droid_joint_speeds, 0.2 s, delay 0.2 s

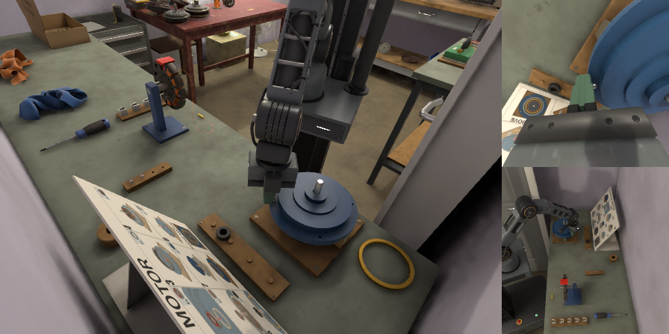R joints -10 40 92 0 48 -15, 555 90 90, 0 0 -100, -44 90 0, 0. Torso joints 493. Base. Camera 943 213 547, -67 -29 -68, -44 89 5

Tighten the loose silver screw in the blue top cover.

[-0.01, 0.01, -0.01, 0.00, 0.00, 0.01, 1.00, 0.000, 0.000, 0.000, 0.00]
